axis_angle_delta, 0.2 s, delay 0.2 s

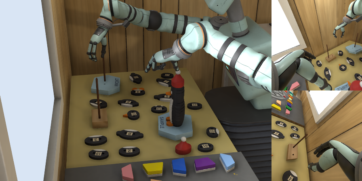R 677 -5 238, 3 -2 -100, 68 73 1, 30, tips 13 18 105, 18 61 105, 3 60 105. L 465 269 290, 0 -50 -87, -100 0 0, 61, tips 13 11 103, 13 -89 104, 5 -36 63. Base. Camera 625 1424 805, -6 -89 -45, -100 8 -2

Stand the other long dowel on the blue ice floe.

right position: 0.7 10.8 -0.2; rotation: -0.05 0.18 -0.98 6.1; thumb: 0.0 0.0 0.0; index: 0.0 0.1 0.0; middle: 0.0 0.0 0.0
left position: 0.0 0.1 0.0; gripper: 6.1; thumb: 0.0 0.0 0.0; index: 0.1 0.0 0.0; middle: 0.0 0.0 0.0
base: 0.0 0.0 0.0
